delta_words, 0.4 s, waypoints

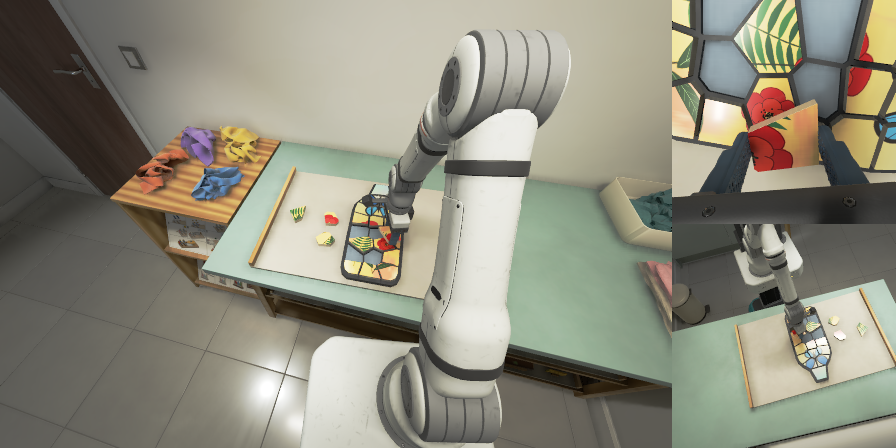R 171 663 488, 0 100 0, -7 0 100, 57. Base. Camera 739, 0 79 62, 100 0 0

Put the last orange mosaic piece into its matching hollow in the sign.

R left 40 away 20 ccw 36 close 17
